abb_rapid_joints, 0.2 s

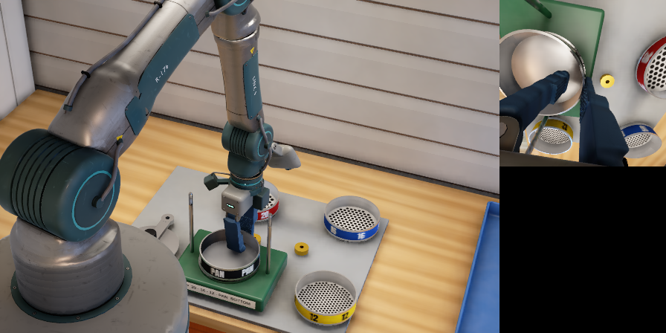R joints 30 61 109 0 11 87, 446 -244 70, -1 1 -100, 88 -47 -1, 24. Torso joints 392. Base. Camera -833 -267 1203, 80 1 -60, 3 -100 2
MoveAbsJ [30.4,60.8,108.7,0.4,10.8,87.2], vmax, fine, tool0;
g_MoveTo 24.0;
Set_torso [392.1];
Set_base [0.0,0.0,0.0];

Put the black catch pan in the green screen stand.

MoveAbsJ [30.4,58.7,109.6,0.3,12.0,87.2], vmax, fine, tool0;
Set_base [-0.1,0.0,0.0];
